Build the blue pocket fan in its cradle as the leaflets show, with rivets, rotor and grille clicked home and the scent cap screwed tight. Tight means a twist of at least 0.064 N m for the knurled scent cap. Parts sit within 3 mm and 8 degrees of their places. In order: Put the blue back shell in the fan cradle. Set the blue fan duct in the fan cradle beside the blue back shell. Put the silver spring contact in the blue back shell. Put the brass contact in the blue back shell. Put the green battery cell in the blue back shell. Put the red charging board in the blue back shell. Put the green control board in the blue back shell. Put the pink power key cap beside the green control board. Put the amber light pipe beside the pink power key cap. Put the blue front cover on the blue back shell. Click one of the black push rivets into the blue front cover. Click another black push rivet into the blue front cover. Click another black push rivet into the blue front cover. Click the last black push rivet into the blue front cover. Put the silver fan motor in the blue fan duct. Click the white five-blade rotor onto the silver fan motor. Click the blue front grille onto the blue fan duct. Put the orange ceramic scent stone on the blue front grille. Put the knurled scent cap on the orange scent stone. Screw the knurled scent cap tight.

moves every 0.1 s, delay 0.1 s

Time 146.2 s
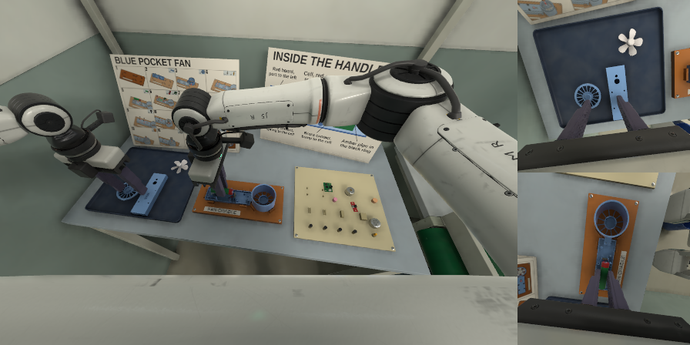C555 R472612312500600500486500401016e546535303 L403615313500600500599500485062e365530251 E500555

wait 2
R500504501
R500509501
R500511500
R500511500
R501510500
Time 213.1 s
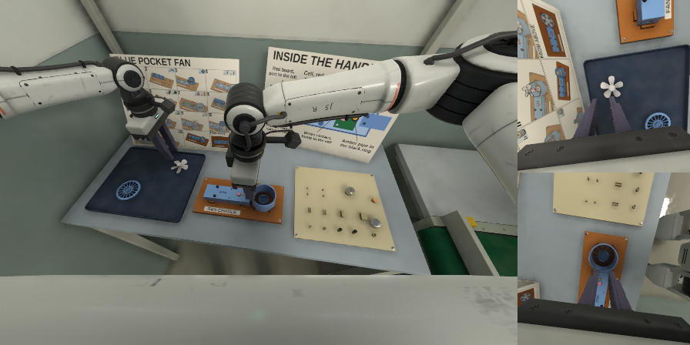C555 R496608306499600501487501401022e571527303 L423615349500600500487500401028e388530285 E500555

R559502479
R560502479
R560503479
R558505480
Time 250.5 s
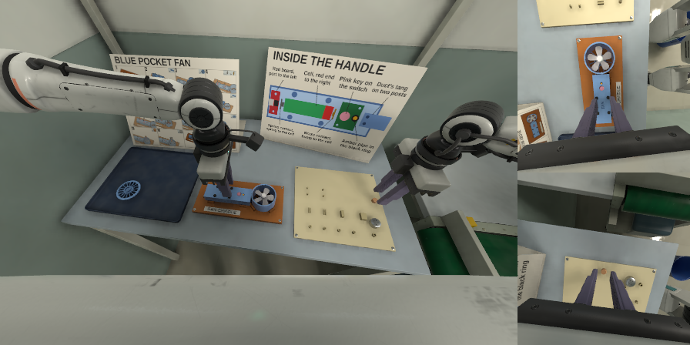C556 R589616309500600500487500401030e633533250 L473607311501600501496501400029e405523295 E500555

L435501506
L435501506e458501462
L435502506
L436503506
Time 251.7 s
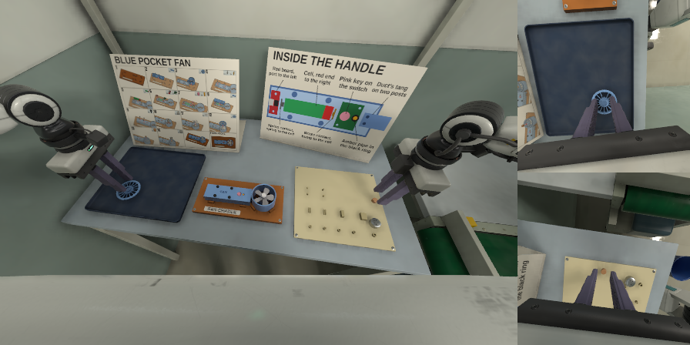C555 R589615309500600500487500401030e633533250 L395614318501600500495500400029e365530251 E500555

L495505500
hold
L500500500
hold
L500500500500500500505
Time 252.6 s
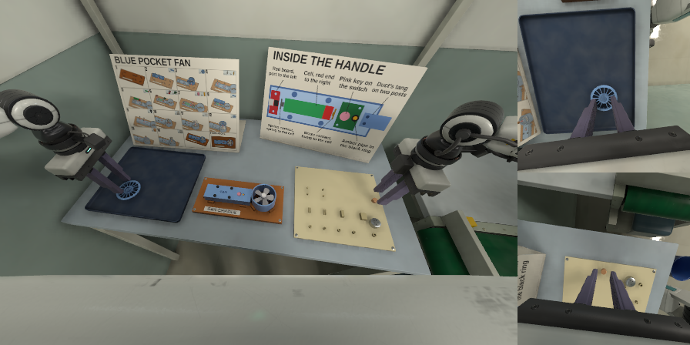C555 R589615309500600500487500401030e633533250 L393616318500600500495500400034e365531250 E500555

hold
L501507500
L501513500
L500514500
L500512500
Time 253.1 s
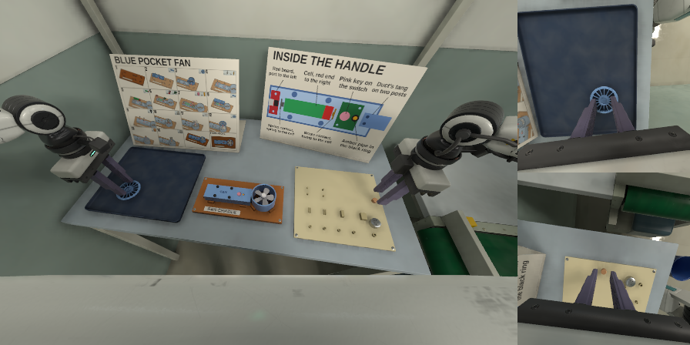C555 R589615309500600500487500401030e633533250 L393619318500600500496500400034e365531251 E500555

L500507500
hold
hold
L500500500500500500476
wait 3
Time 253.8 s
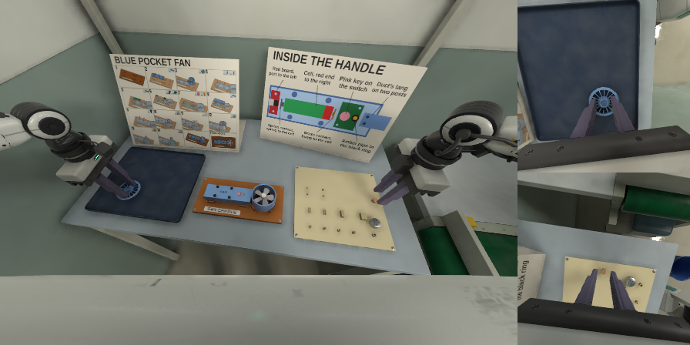C555 R589615309500600500487500401030e633533250 L393622318500600500495500400034e365532251 E500555

hold
hold
hold
L500497500
L501494500
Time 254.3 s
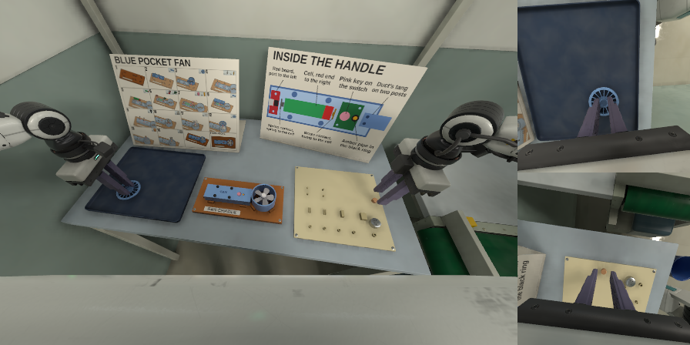C555 R589615309500600500487500401030e633533250 L393622318500600500495500400019e365532251 E500555

L505489500
L510485499
L521483498
L533482497500499500500e504493510
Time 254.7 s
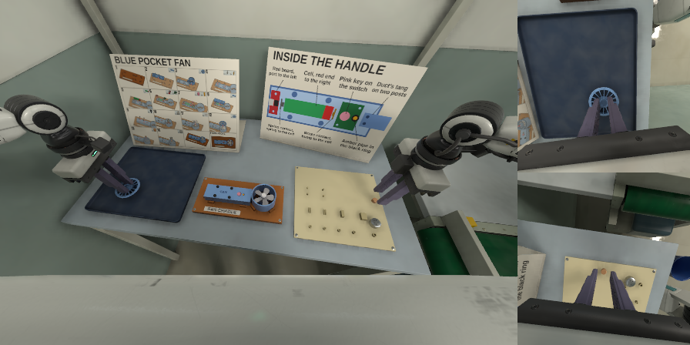C555 R589615309500600500487500401030e633533250 L395617317500600500495500400018e365531251 E500555

L545484496e507490517
L554486495499499500500e511491525
L559488494499499500500e514491529
L561490494500499499500e520490534
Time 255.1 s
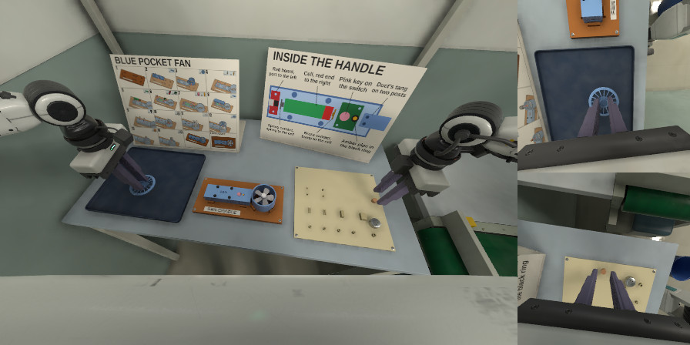C555 R589616309500600500487500401030e633533250 L414610316499600500497500400019e368528258 E500555

L562492494500499499500
L563493495500498499500
L563495494
L563496494500499499500e541493539
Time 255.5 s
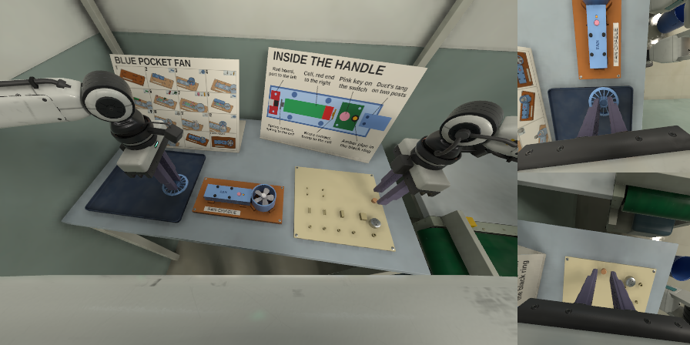C555 R589616309500600500487500401030e633533250 L442606314499600500499500400019e379524275 E500555

L563496494500499499500e546493537
L563497495500499499500e548494533
L562499495500498499500e551496529
L560499495
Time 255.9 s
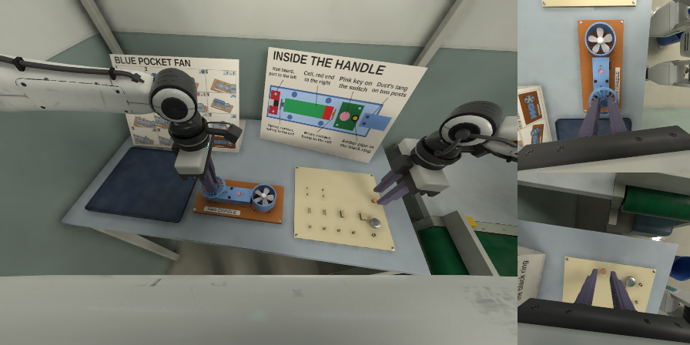C555 R589616309500600500487500401030e633533250 L470605311499600500501500400018e399521292 E500555

L556501494500499499500
L549503495
L537504497
L526504498501499499500
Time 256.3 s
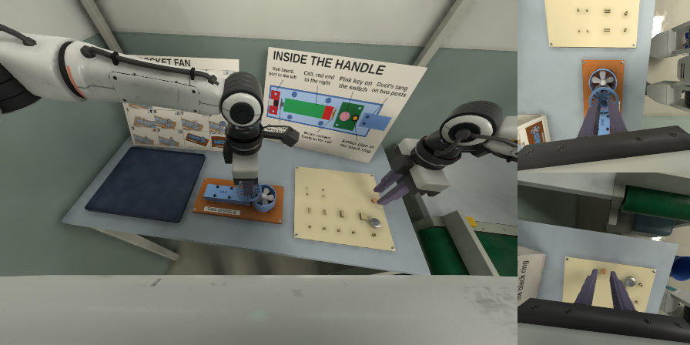C555 R589616309500600500487500401030e633533250 L494605308499600499503499400018e422522301 E500555

L515504499
L508503500
Le503498500
hold
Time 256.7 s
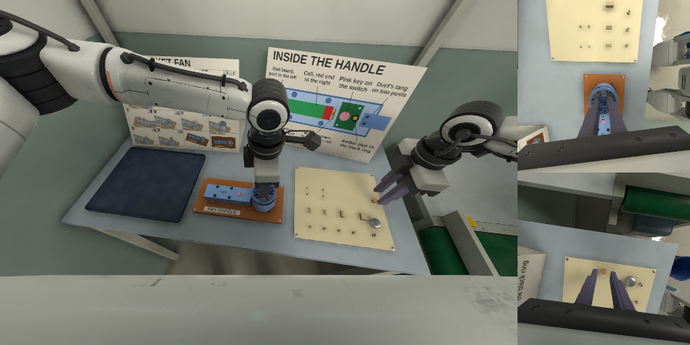C555 R589616309500600500487500401030e633533250 L502607308500600500504500400018e429523302 E500555

hold
hold
hold
R500503500 L500504500
R500506500 L499507500
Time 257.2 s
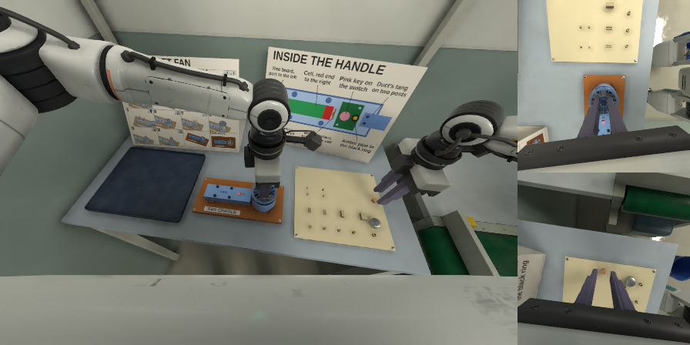C555 R589615309500600500487500401030e633533250 L502607308500600500504500400018e429523302 E500555

R500510500e499499503 L500508500
R500513500e500500504 L500507500
R500511500e500501503 L500505500
R500507500e500502502
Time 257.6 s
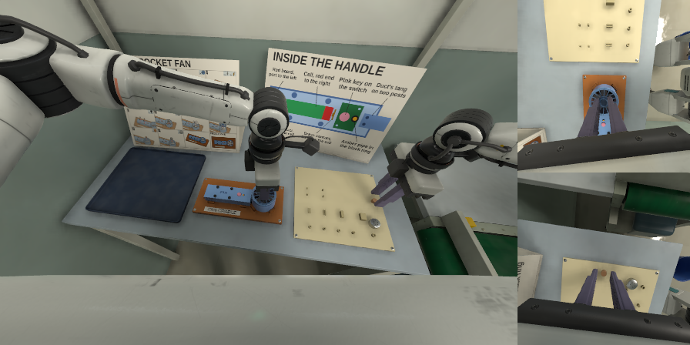C555 R589620309500600500487500401030e633533251 L502611308500600500504500400018e430525303 E500555

R500504500e501501501
Re500500501
hold
hold
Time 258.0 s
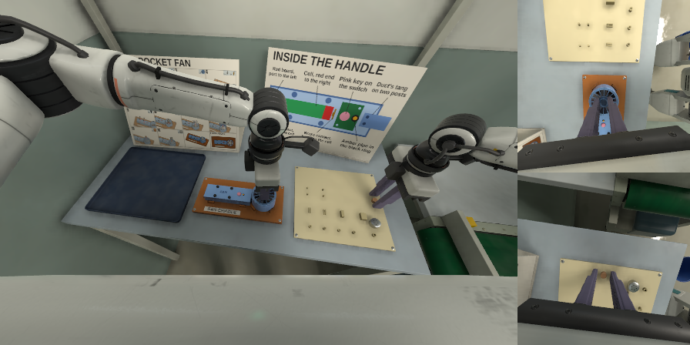C555 R589622309500600500487500401030e633533252 L502610308500600500504500400018e430525303 E500555

L500504499
L500506499
L500509499
L500512499
L500515499
L500516500
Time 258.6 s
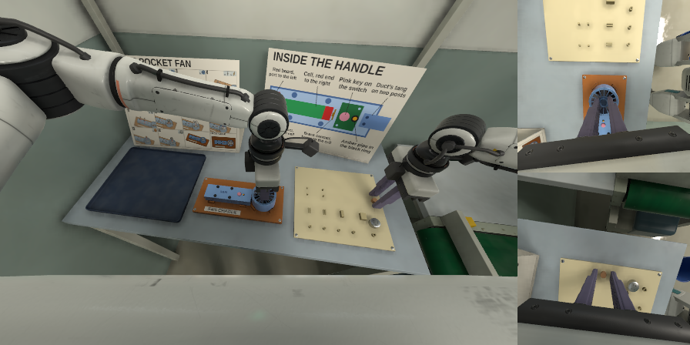C555 R589622309500600500487500401030e633533252 L503611308500600501504501400019e430525303 E500555

L500517500
L500516500
L500513500
L500509500
L500505500
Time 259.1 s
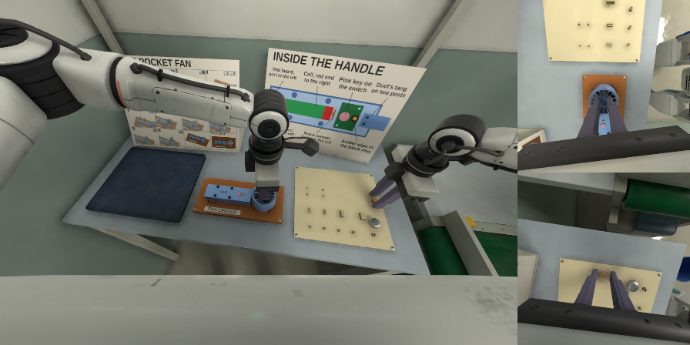C555 R589622309500600500487500401030e633533252 L502611308500600501504501400019e430525303 E500555

L500502500
L500501500
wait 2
R500500500500500500480 L500501500499500500510
hold
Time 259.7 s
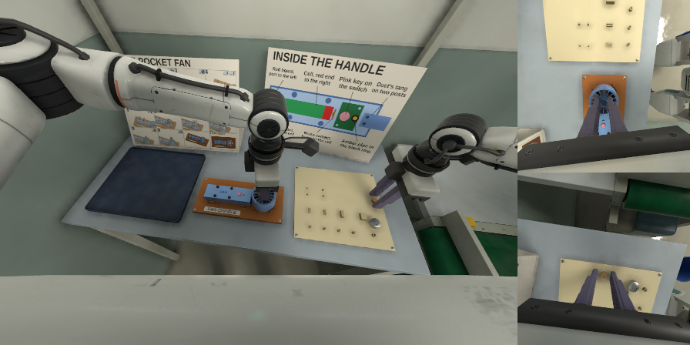C555 R589622309500600500487500401030e633533252 L502611308500600501504501400019e430525303 E500555

hold
hold
L500501500
R500500500500500500495
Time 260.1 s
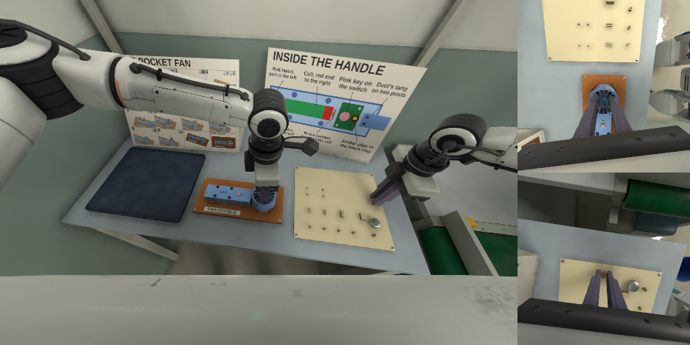C555 R589622309500600500487500401013e633533252 L502611308500600500504500400028e430525303 E500555

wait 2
R500499501 L500499500
R500496501 L500494500
R497491500 L494490500
R492486499 L484490500
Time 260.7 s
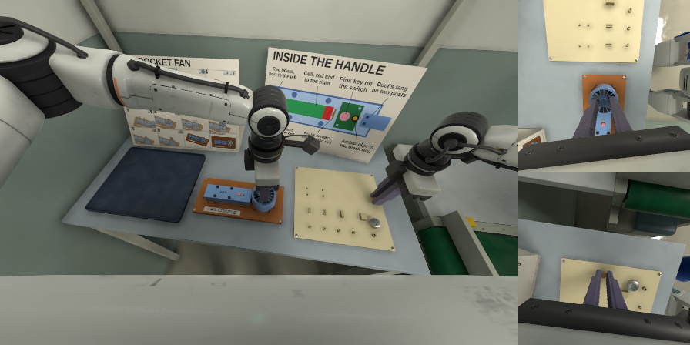C556 R588620309500600500487500401013e633533251 L502609308500600500504500400029e429525302 E500555

R481482500 L471492501e473492494
R468479500 L457493501e460491489
R456480500 L446495501e448494483
R445483499 L439496501e444498477
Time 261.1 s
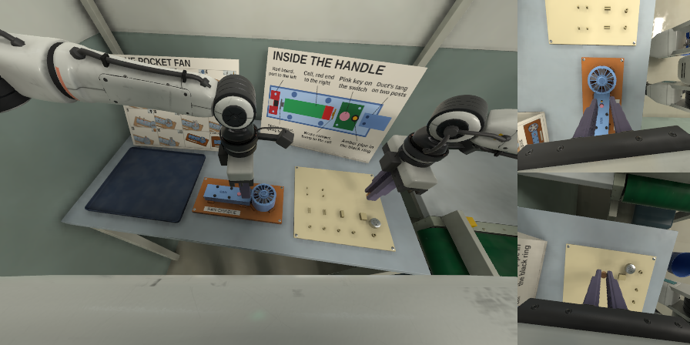C555 R578612309500600500486500401013e631531255 L487605308500600500504500400029e417521300 E500555

R439487500 L436497501e443500471
R437490500 L435499501e446502466
R436491500 L435501501e449503461
R436493499e456491545 L435502501e454506457
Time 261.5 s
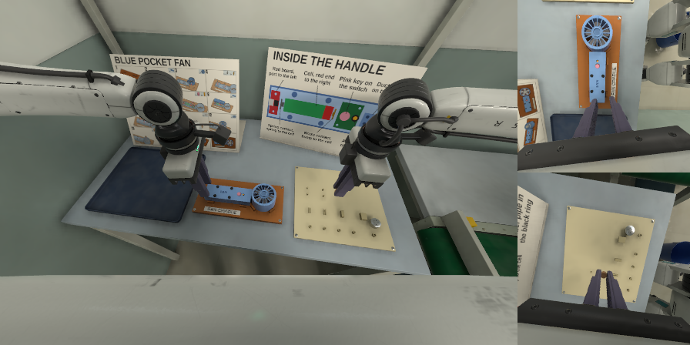C555 R551606308501600500487500401013e620527275 L459604309501600500504500400029e392521286 E500555

R436496499e451493541 L436502501e459508455
R436497500e448496536 L437503501e466508455
R440498500 L443505501
R445499499 L454506501
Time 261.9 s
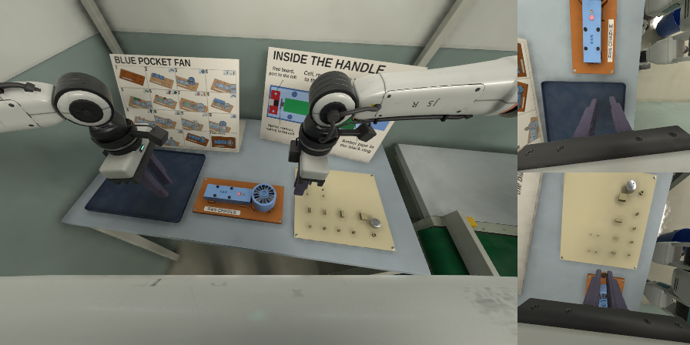C555 R523604308501600500486500401013e598524293 L431605309501600500504500400029e373524266 E500555

R454501499 L467507500
R466503500 L479508500
R478503501 L490506500
R488502501
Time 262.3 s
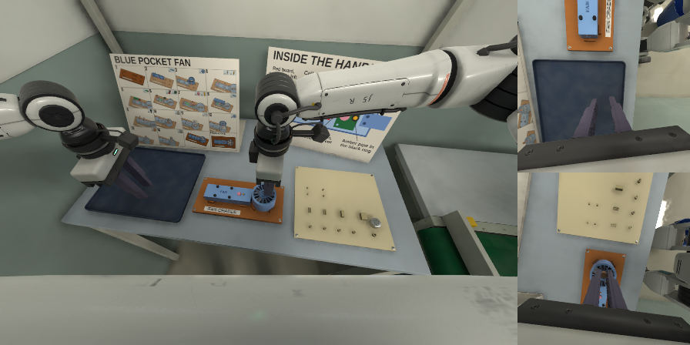C555 R504605308501600500487500401013e579525301 L418608309500600500504500400029e367528255 E500555

R495501500
R498501500 L500500500
hold
hold
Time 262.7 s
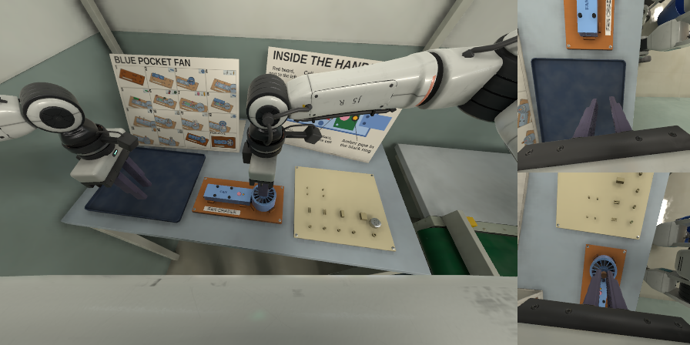C555 R502605308500600500486500401013e576525302 L417609309500600500504500400029e367528255 E500555

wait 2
R501504500
R501507501
R501508501
R500507500
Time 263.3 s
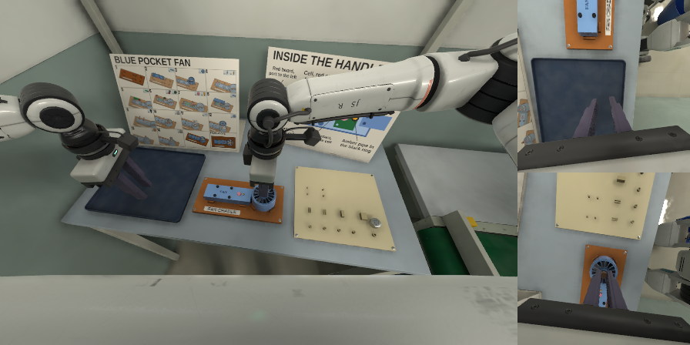C555 R502607308500600500487500401013e576526302 L417609309500600500504500400029e367528255 E500555

R500505500
hold
hold
R500501500500500500527
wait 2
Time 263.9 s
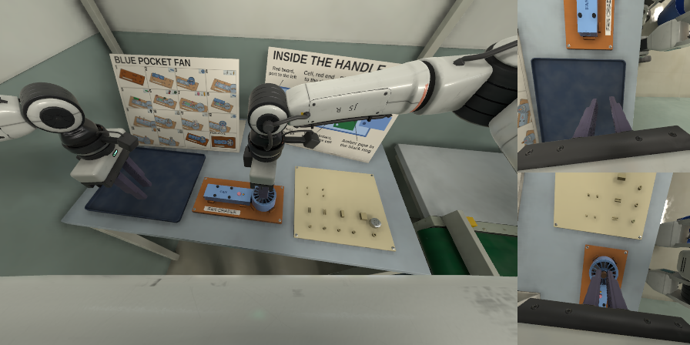C555 R502609308500600500487500401013e576527302 L417609309500600500504500400029e367528255 E500555

hold
hold
hold
R501497500
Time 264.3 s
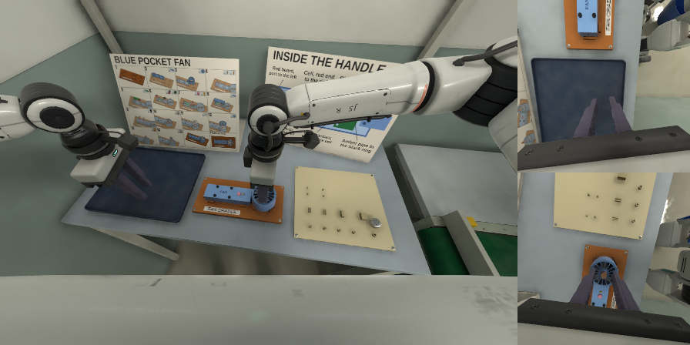C555 R502609308500600500487500401040e576527302 L417609309500600500504500400029e367528255 E500555

R501493500
R503491499500498500500
R509492498500493500500
R517494497500487500500
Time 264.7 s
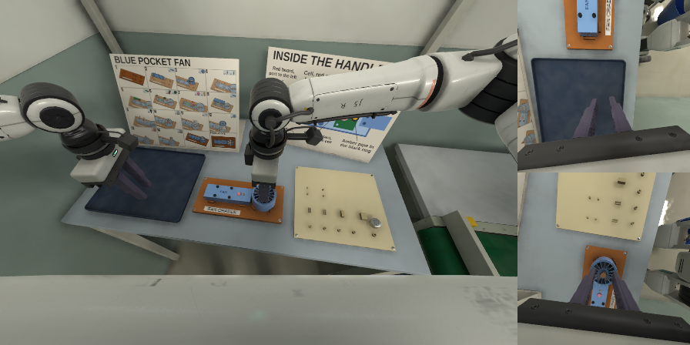C555 R503606308500600500489500401040e577526302 L417609309500600500504500400029e367528255 E500555

R524496495500482500500
R532497493500476500500
R540499491500470500500e537495484
R546500490499466499500e543496479
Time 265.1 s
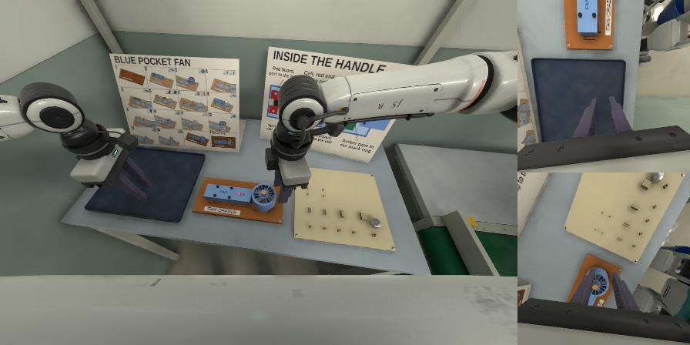C555 R516604305499600501521501402040e587525298 L417609309500600500504500400029e367528255 E500555

R549502489499463499500
R550503489500461500500
R551503489500461500500
R551505488499462499500
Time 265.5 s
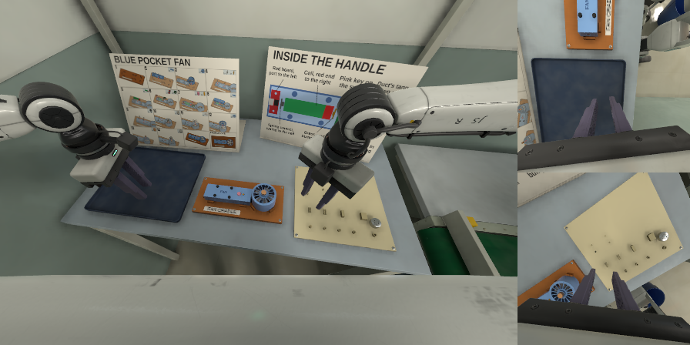C556 R537605300499600501571501429040e608525286 L417609309500600500504500400029e367528255 E500555

R550506488499461498500
R550506489500461499500e534504453
R551507489500462499500e531504449
R548509490500464499500
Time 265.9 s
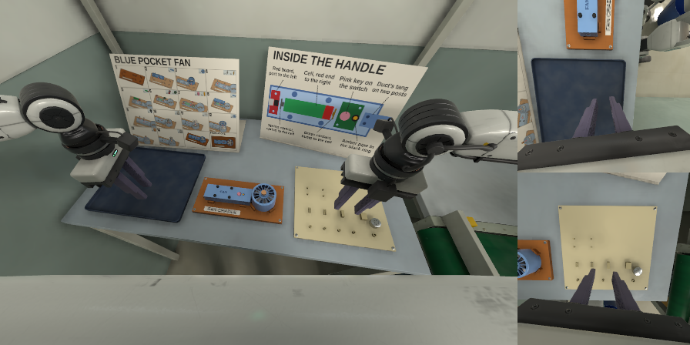C556 R560608296499600500598501480040e626529266 L417609309500600500504500400029e367528255 E500555

R542510490499467499500
R535510492499472499500
R528510494500478499500
R520510496500485499500
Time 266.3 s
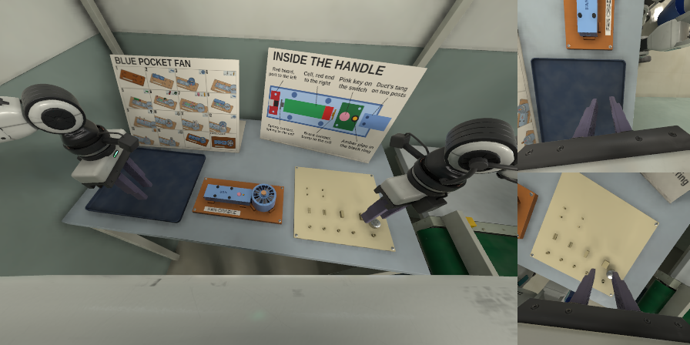C555 R577613292499600500596501526040e634532246 L417609309500600500504500400029e367528255 E500555

R512509497500491499500
R505506499
R501503500500499500500
hold
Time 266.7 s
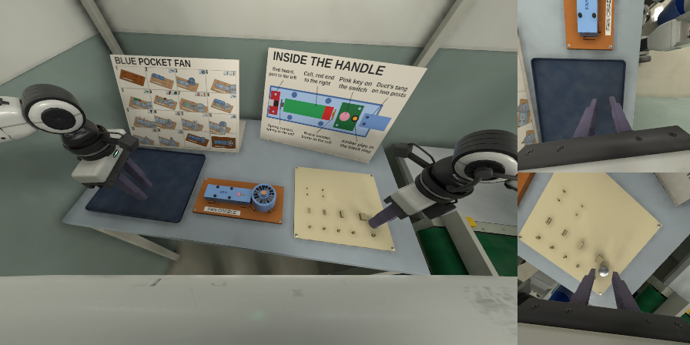C555 R582616291500600500593500538040e636534240 L417609309500600500504500400029e367528255 E500555

R500500500
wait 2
R500503500500497500500
R500506500500493500500
R500508501500491500500
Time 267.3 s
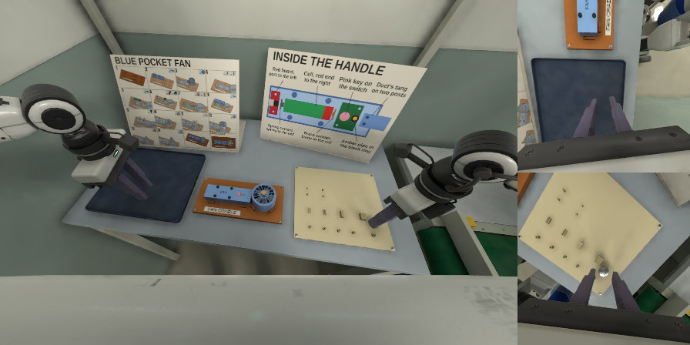C555 R582616291500600500592500540040e636534241 L417609309500600500504500400029e367528255 E500555

R500509501500492500500
R500510501500495500500
R500510500
R500506500
